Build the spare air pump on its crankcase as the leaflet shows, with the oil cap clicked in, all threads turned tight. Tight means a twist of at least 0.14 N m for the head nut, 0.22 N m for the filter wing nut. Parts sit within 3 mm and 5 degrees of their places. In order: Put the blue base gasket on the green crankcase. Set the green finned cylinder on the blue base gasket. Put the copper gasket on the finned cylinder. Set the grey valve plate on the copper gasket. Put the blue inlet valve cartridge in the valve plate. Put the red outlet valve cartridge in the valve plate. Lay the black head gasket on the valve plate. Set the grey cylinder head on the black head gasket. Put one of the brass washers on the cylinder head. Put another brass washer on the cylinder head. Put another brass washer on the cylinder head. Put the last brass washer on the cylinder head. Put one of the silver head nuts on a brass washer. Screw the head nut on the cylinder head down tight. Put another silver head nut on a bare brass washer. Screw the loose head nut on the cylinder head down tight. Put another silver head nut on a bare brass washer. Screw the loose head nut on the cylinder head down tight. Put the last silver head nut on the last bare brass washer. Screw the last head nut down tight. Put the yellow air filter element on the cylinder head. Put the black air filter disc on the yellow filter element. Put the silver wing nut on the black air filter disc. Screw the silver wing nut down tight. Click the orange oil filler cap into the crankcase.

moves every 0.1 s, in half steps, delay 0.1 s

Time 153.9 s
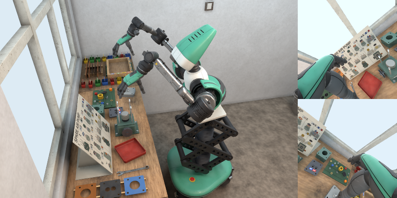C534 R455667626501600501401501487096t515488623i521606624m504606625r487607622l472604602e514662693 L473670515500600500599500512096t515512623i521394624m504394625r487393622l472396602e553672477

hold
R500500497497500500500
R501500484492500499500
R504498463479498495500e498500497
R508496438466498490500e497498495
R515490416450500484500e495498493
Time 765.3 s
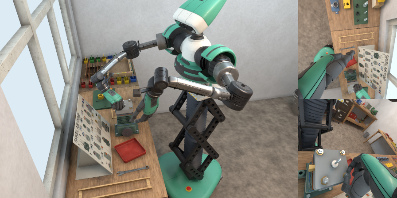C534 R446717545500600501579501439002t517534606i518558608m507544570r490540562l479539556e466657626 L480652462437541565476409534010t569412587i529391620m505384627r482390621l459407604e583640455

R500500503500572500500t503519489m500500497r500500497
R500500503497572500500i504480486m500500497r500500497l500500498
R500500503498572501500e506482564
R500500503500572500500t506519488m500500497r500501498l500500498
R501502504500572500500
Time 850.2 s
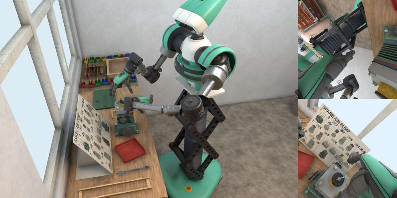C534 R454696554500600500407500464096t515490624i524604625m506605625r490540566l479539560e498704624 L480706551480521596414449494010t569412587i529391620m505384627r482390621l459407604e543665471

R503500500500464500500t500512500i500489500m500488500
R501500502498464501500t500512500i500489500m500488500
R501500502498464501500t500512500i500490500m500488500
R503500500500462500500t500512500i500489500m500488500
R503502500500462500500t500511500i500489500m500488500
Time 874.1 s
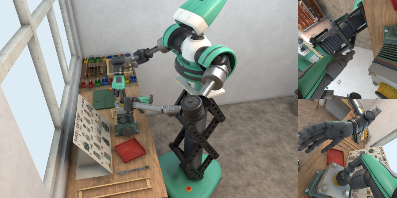C534 R456705554500600500509500400000t510543622i523547624m508557627r490542559l479541553e481683651 L480706551480521596414449493010t569412587i529391620m505384627r482390621l459407604e543665470

R498500504500450500500t499497501i500501500m499501500
R497502502500458500500t500496500i499501499m500502499
R497498502500470500500t501493500i500505499m500505499r500500501l500500501
R498482501500484500500t503487501i500515500m500509499r500500502l500500502
R500462500t504484501i501521499m499511499l500500503
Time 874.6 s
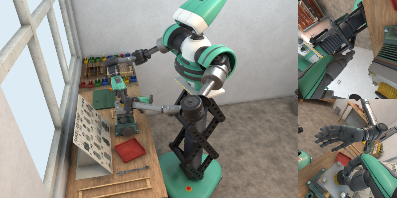C534 R455704555500600500542500409005t510538622i524554624m507561626r490542560l478540554e478682646 L480706551480521596414449494010t569412587i529391620m505384627r482390621l459407604e543665470

R500456500t503488501i499517500r500500502
R502462499t502494501i499507501m499504500r500500502
R502478499l500500502
Rt501499501i500498501r500500502
R500498500
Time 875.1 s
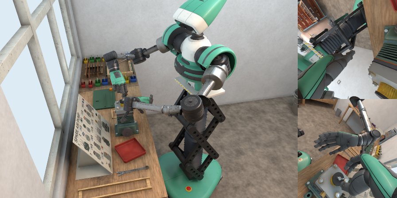C534 R455696554500600500543500410033t514523625i523571625m506571626r490542563l478540558e476679644 L480706551480521596414449494010t569412587i529391620m505384627r482390621l459407604e543665470

Rr500500502
R500494503t501498500i500502500m500502500
R498472504497502500500t501497500i500503500r500499501l501499501 L504498492
R495452511494504499500r500499501e494480512 L507494485
R485460535484508499500 L510492479
R474478557473514499500 L513490474
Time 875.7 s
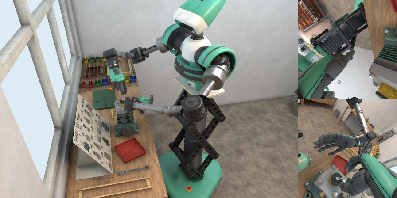C534 R454689556500600497541497409037t515521625i523573625m506573626r490541565l479539560e476676648 L481705549480521596414449493010t569412587i529391620m505384627r482390621l459407604e545664469

R469492571467516501500 L514490471
R468496573467518501500 L515488470
R468502573467520498500 L516490467
R467508574471522496500 L516490464
R466518580477526494500 L515486465
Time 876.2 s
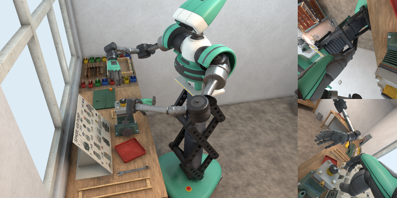C534 R446687574497595468525469408038t515520625i523573625m506573626r490541566l479539560e490679671 L484703541480521596414449494010t569412587i529391620m505384627r482390621l459407604e551663465

R466526587483530493500 L515484465
R468538591490532490500 L516484464
R471548591498534487500 L516482464
R473554587503534483500e550484543 L515482463
R473556584507534483500 L517480461
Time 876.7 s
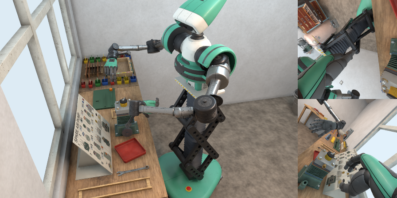C534 R438695594494591458499458409038t515520625i523573625m506573626r490541566l479539560e504678684 L488699532480521596414449493010t569412587i529391620m505384627r482390621l459407604e556661462

R475556583507534483500 L517480461
R475554583507534483500 L516478460
R475556583507534483500 L516478460
R473556584509532484500 L517476461
R473554584509532484500e517492510 L515478463e519482492
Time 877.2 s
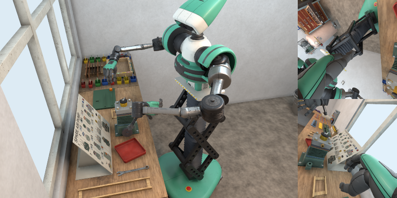C534 R430711619497594465461467414038t515520625i523573625m506573626r490541566l479539560e516677690 L493693520480521596414449493010t569412587i529391620m505384627r482390621l459407604e564657458

R473554584507534483500 L515478463
R475554583507534483500 L517478461
R475556583507534483500 L517478461
R472554583509534484500 L517478461
R472554583509534484500e490488502 L515478463
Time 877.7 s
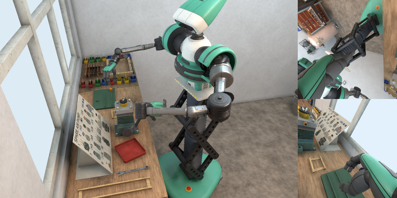C534 R423726642502596471432480430038t515520625i523573625m506573626r490541566l479539560e518676691 L497687510480521596414449494010t569412587i529391620m505384627r482390621l459407604e569654457

R472554583507534483500 L514478464
R472554583507534483500 L513480466
R474556582509532484500 L511484473
R476554578507530485500 L510488479
R483554553505520489500 L507490483
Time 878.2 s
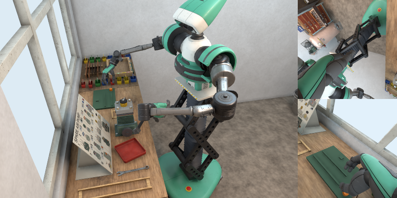C534 R416741665509596475412496453038t515520625i523573625m506573626r490541566l479539560e512676689 L501682501480521596414449494010t569412587i529391620m505384627r482390621l459407604e573652456

R492548523504510495500 L505492487
R498530504
hold
hold
hold
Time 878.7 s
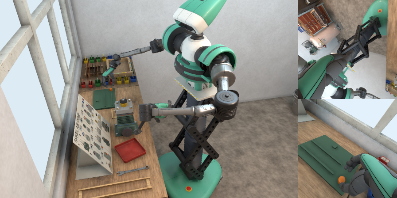C534 R414749670511596476409501460038t515520625i523573625m506573626r490541566l479539560e510679687 L502681499480521596414449494010t569412587i529391620m505384627r482390621l459407604e573651456

R506518498
R510536498500502503500
R509540496
R503530498
R500516500
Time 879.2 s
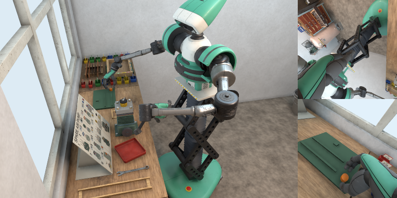C534 R416756670510597476408499460038t515520625i523573625m506573626r490541566l479539560e510683684 L502681499480521596414449494010t569412587i529391620m505384627r482390621l459407604e573651456

hold
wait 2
Rt500507500i500495500m500494500
hold
Ri500495500m500494500
Rt500506500i500495500m500494500
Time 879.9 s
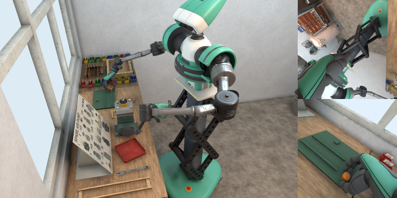C534 R416757670510597476408499460027t515526625i523569625m506568626r490541566l479539560e510683684 L502681499480521596414449494010t569412587i529391620m505384627r482390621l459407604e573651456

Rt500505500i500495500m500494500
Rt500505500i500495500m500494500
Rt500500499i500495500m500499499
Ri500495500
Ri500495500
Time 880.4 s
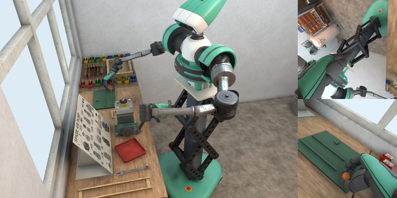C534 R416757670510597476408499460019t515529625i523562626m506564626r490541566l479539560e510683684 L502681499480521596414449494010t569412587i529391620m505384627r482390621l459407604e573651456

Rt500501500i500499500
Rt501512497i499496498m500494498r500500499l500500499
Rt502522493i498491496m500489496r500500497l500500497
Rt503528489i498487495m499486494l501500497
Rr500500497
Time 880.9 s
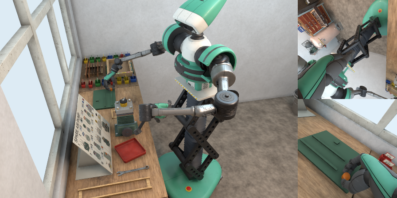C534 R416757670510597476408499460016t516531624i523560625m506563625r490541564l479539559e510683684 L502681499480521596414449494010t569412587i529391620m505384627r482390621l459407604e573651456

R500498500m499486494r500500497l501501497
R500494500t502525491
R500488500r500500497l500500498
R500482500r500500497l500500498
R500474500
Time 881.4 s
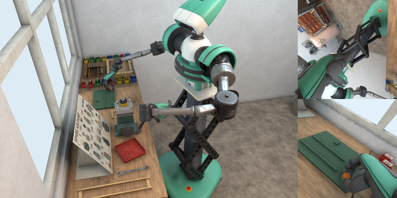C534 R416756670510597476408499460014t516533624i524559625m505563625r491541560l479540554e511682685 L502681499480521596414449494010t569412587i529391620m505384627r482390621l459407604e573651456

R500466500e504474519
R499468498t501524490r499501498l500501498
hold
hold
hold
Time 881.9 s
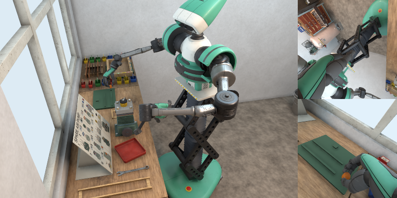C534 R416750670510597476408499460014t516533624i524559625m505563625r490541557l479541551e512678688 L502681499480521596414449494010t569412587i529391620m505384627r482390621l459407604e573651456

R510488479500504500500i497487495r500502499l500501500
R522476455501506502500
R534470430502510506500
R540472414502514506500
R545480403501514504500
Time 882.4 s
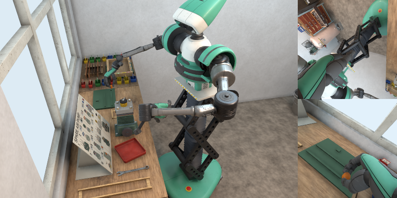C534 R421745659506597477406497466014t516533624i523559625m505563625r490543556l478542551e518670695 L502681499480521596414449494010t569412587i529391620m505384627r482390621l459407604e573651456

R544490399499514506500
R546498398499514506500e524518500
R545498400499514506500
R545498403499516506500
R544500401500516507500
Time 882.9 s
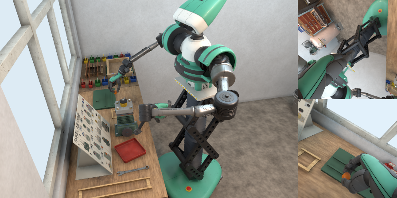C534 R433743632498597477403493478014t516533624i523559625m505563625r490543556l478542551e526677693 L501681499480521596414449494010t569412587i529391620m505384627r482390621l459407604e573651456

R544500401502516506500
R544500401502514506500t500524491
R544500401502514506500
R544500401502514506500
R544500401501514504500
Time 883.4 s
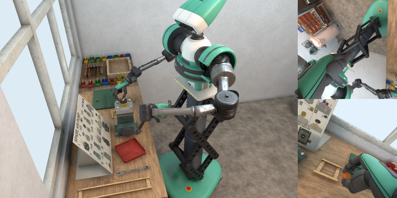C534 R444743605490597478401488491014t515532624i523559625m505563625r490543556l478542551e535700676 L502681499480521596414449494010t569412587i529391620m505384627r482390621l459407604e573651456

R543500404501514504500e520556420
R540498411500514507500e518548421
R538498418502512506500e518540424
R531502432501510504500e514530436
R523500450500506503500e510518452
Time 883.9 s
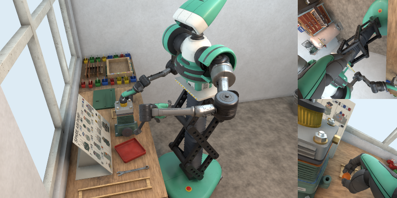C534 R455743581483597481402483503014t514532624i523559625m505563625r490543556l478542551e540712656 L502681499480521596414449494010t569412587i529391620m505384627r482390621l459407604e573652456

R512500472e506508474
R504500492500500500500e502502489
Re500498500
hold
R499502498
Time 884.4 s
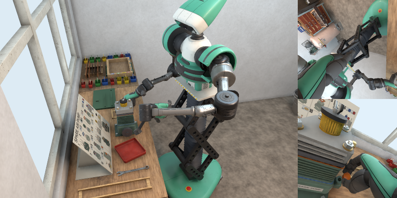C534 R457743576481596481402482506014t514532624i523559625m505563625r490543556l478542551e541713652 L502681499480521596414449494010t569412587i529391620m505384627r482390621l459407604e573651456

R501504487
R502506479
R503508483
R501508494500502500500
R500508500
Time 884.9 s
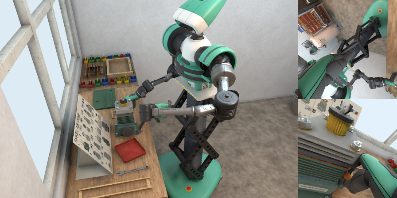C534 R458745572481596481402482506014t514532624i523559625m505563625r490543556l478542551e541714650 L502681499480521596414449494010t569412587i529391620m505384627r482390621l459407604e573651456

R500508500500500500500
hold
hold
hold
R501500502
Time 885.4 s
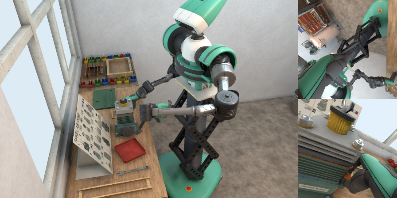C534 R458745572480596481402481506014t514532624i523559625m505563625r490543556l478542551e541714650 L502681499480521596414449494010t569412587i529391620m505384627r482390621l459407604e573651456

R501494502
R497492502
R494494502
R497500502
R500506500
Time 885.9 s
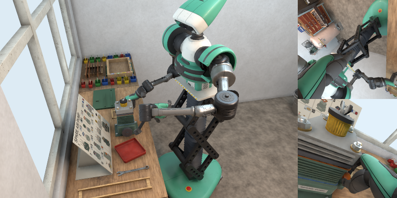C534 R457744573481596481402482506014t514532624i523559625m505563625r490543556l478542551e541714650 L502681499480521596414449494010t569412587i529391620m505384627r482390621l459407604e573651456

R500510500
R500510500
hold
L500500500
hold
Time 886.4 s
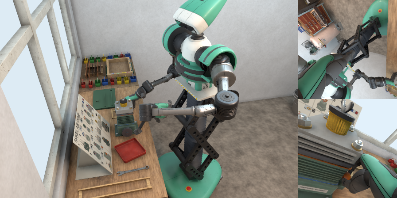C534 R457745573480596481402481506014t515532624i523559625m505563625r490543556l478542551e541714650 L502681499480521596414449494010t569412587i529391620m505384627r482390621l459407604e573651456

hold
R501500502
R501494502
R504494499
R508494497
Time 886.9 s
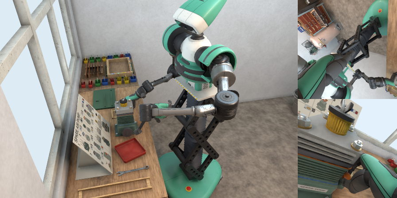C534 R457745573481596481402482506014t514532624i523559625m505563625r490543556l478542551e541714650 L502681499480521596414449494010t569412587i529391620m505384627r482390621l459407604e573651456

R508500497
R503506498
R500510500
R500508500
R500506500
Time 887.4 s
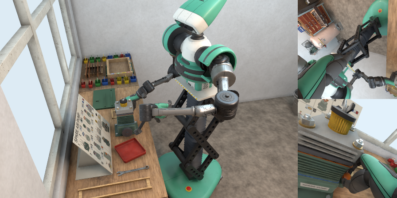C534 R458746572481596481402482506014t514532624i523558625m505563625r490543556l478542551e542714649 L502681499480521596414449494010t569412587i529391620m505384627r482390621l459407604e573651456

hold
hold
hold
R498502501t504536482i497482492m500479490
R498508501t505542476i497478489m500476487
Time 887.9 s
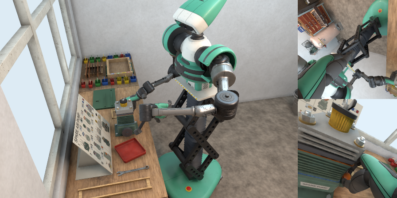C534 R458746572481596481402482506013t514532624i523558625m504563625r490543556l478542551e542714649 L502681499480521596414449494010t569412587i529391620m505384627r482390621l459407604e573651456

R498510501t506544476i497477489m500475487
R498508501i498476488m501475486
R500510500t505542476
R500512500
R500514500
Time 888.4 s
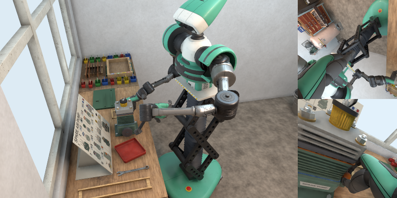C534 R458747572481596481402482506012t516534623i523559625m505563625r490543556l478542551e542714649 L502681499480521596414449494010t569412587i529391620m505384627r482390621l459407604e573651456

R500516500
R500518500e496500505
R498520501
R498522501
Rt502540477m499473485
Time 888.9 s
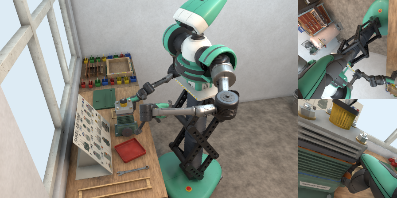C534 R458748572480596481402481506011t517535623i523558625m505564625r490543556l478542551e541714650 L502681499480521596414449494010t569412587i529391620m505384627r482390621l459407604e573652456

R501520502t505542475i497477489m500475487
R501520502
hold
hold
R502522503
R502524503
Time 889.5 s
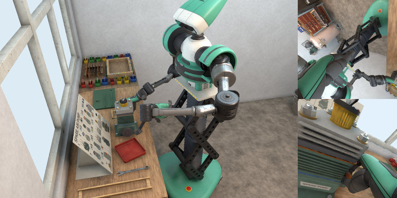C534 R458748572480596481402481506010t518536622i521559625m503563625r490543556l478542551e541714650 L502681499480521596414449494010t569412587i529391620m505384627r482390621l459407604e573652456

hold
hold
R502516503t502534482i499480491m502478490l500500499
R502508503t500528488i500484494m502482493l500501499
R501504502t498520492i499488496m501486495r500501499
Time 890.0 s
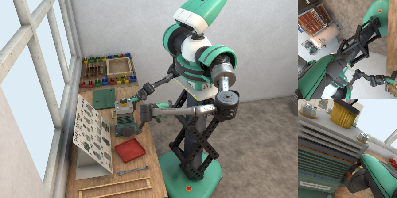C534 R458748572480596481402481506010t520536622i524558625m506563625r490543556l478542551e542714650 L502681499480521596414449494010t569412587i529391620m505384627r482390621l459407604e573652456

R502500499t496514496i497492498m499489496
R502500499t496511496i497494498m500490496
Rt496509497i498495498m501491497
Rt497508497m501492497r500500501
Rt497507498i499496498m501493497
Rt497506499i499496499m500493498l501499501
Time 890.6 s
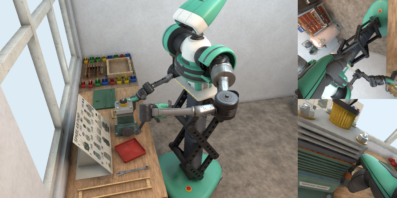C534 R458748572481596481402482506012t519534623i524559625m506564626r490544555l478543550e541714650 L502681499480521596414449494010t569412587i529391620m505384627r482390621l459407604e573652456

R503498500
R503496500t498505499i499497499m500493498
R503494500r500499500
R502492499
Rt499505498
hold
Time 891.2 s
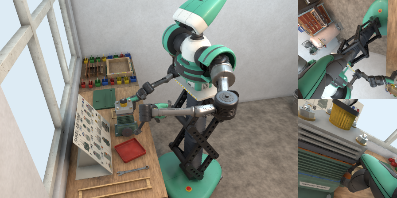C534 R458748572481596481402482506013t519534624i523560625m506565626r490543556l478542551e541714650 L501681499480521596414449494010t569412587i529391620m505384627r482390621l459407604e573652456

R503494500
Rr500500501l500500501
Rt500504499i500498499m500495498
Rt500501500i500499500m500498500r499500500l501500500
Rt500499500i500501500m500501500r500500499l500500499
Rt500499500i500501500m500501500
Rt500498500i500502500m500502500
Rt500497500i500502500m500502499
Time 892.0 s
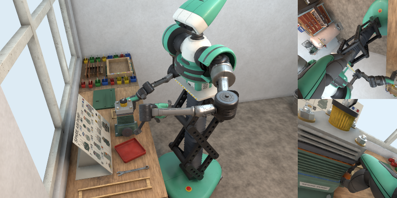C534 R458747572481596481402482506017t519532624i524561626m506567627r490543556l478541551e542714650 L502681499480521596414449494010t569412587i529391620m505384627r482390621l459407604e573651456

Rt500493500i499507500m500505499r500499502l501500501
Rt498488501i500510500m500506499r500497503l500499503
Rt497487500m500504499r500498506
Rt497488500r500499504l501498505
Rt497492500r500500503l501500504
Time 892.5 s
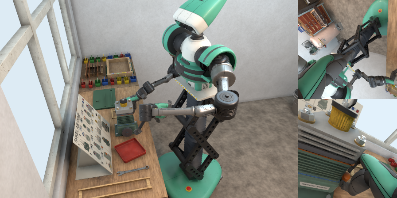C534 R458747572481596481402482506037t516521624i524572626m506573625r490540561l478540554e542714650 L502681499480521596414449494010t569412587i529391620m505384627r482390621l459407604e573652456

Rt498495500r500500502
R500498500t499498500r500500502l500500502
R500490500t501503500r500500502l500500502
R500482500t501505500r500500502
R500472503t501505500r500500502l500500501
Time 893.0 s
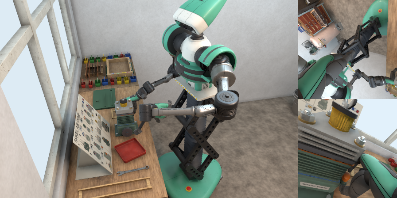C534 R458746572481596481402482506042t514515624i524572626m506573625r490540564l479540558e542714650 L502681499480521596414449494010t569412587i529391620m505384627r482390621l459407604e573652456

R499462508l500499501
R500458532t501502500
R502458555e503484547
R507462573e510474564
R509466579e521468568
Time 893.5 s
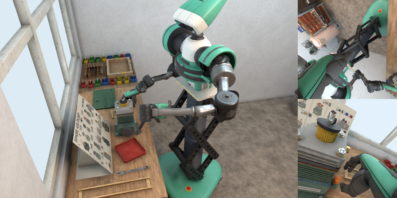C534 R458737579481596481402482506037t515520624i524572626m506573625r490540566l478539560e542713654 L502681499480521596414449494010t569412587i529391620m505384627r482390621l459407604e573652456

R509474569e521468558
R508482550e516472545
R505492528
hold
hold
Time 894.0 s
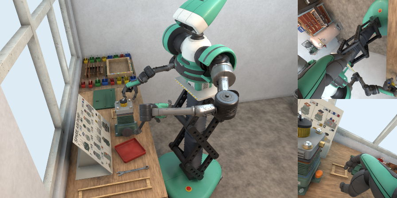C534 R460730594481596481402482506037t515521624i524572626m506573625r490540566l478539560e546705668 L502681499480521596414449494010t569412587i529391620m505384627r482390621l459407604e573651456

hold
hold
R500498500
hold
hold
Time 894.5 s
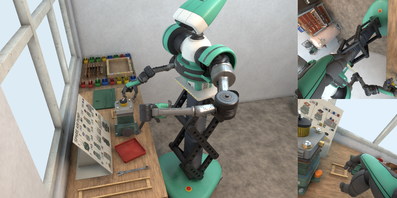C534 R460730594481596481402482506037t515521624i524572626m506573625r490540566l478539560e546705668 L502681499480521596414449494010t569412587i529391620m505384627r482390621l459407604e573651456

hold
hold
hold
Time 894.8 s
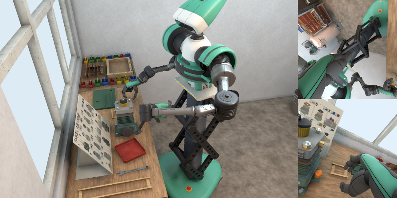C534 R460730594481596481402482506037t515521624i524572626m506573625r490540566l478539560e546705668 L502681499480521596414449494010t569412587i529391620m505384627r482390621l459407604e573651456

hold
hold
R500500500
done
